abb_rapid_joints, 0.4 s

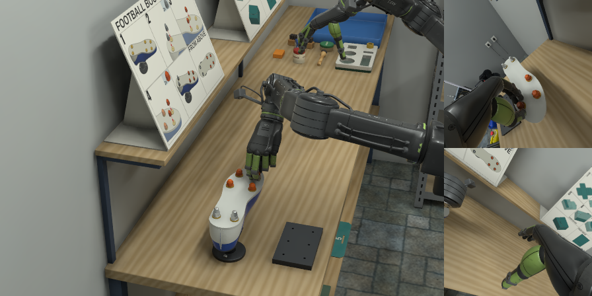R joints 102 52 -66 112 -103 99 -124, 469 -215 360, 0 0 -100, 100 0 0, 96, tips 15 -12 123, 21 106 124, 4 106 125, -13 107 122, -28 104 102. L joints 98 8 -109 71 85 -109 150, 532 109 142, 0 1 -100, 1 -100 -1, 18, tips 16 -30 124, 24 -64 126, 6 -63 125, -10 -40 66, -21 -40 59. Torso joints 404. Base. Camera 21 1531 1074, 34 -80 -49, -92 -39 0
T_ROB_R: MoveAbsJ [102.4,51.7,-66.1,111.9,-102.6,99.3,-124.0], vmax, fine, tool0;
T_ROB_R: g_MoveTo 96.0;
T_ROB_R: Set_thumb [14.9,-12.0,123.1];
T_ROB_R: Set_index [21.1,105.6,124.2];
T_ROB_R: Set_middle [3.9,106.3,125.3];
T_ROB_R: Set_ring [-12.5,106.7,121.6];
T_ROB_R: Set_little [-28.1,104.4,102.2];
T_ROB_L: MoveAbsJ [98.3,7.8,-108.5,70.9,85.1,-109.0,149.7], vmax, fine, tool0;
T_ROB_L: g_MoveTo 18.4;
T_ROB_L: Set_thumb [15.7,-30.1,124.0];
T_ROB_L: Set_index [23.8,-63.9,125.7];
T_ROB_L: Set_middle [5.8,-63.1,124.8];
T_ROB_L: Set_ring [-10.0,-40.0,65.8];
T_ROB_L: Set_little [-21.1,-39.6,59.1];
Set_torso [404.4];
Set_base [0.0,0.0,0.0];

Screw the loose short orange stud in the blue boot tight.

T_ROB_R: MoveAbsJ [102.3,51.8,-66.0,111.9,-102.6,99.2,-124.1], vmax, fine, tool0;
T_ROB_L: MoveAbsJ [98.2,7.8,-108.5,71.2,84.9,-108.9,149.4], vmax, fine, tool0;
T_ROB_L: g_MoveTo 10.1;
T_ROB_L: Set_thumb [14.7,-34.1,125.0];
T_ROB_L: Set_index [23.8,-57.9,125.8];
T_ROB_L: Set_middle [5.8,-59.1,125.8];
T_ROB_L: Set_little [-20.8,-39.6,59.2];
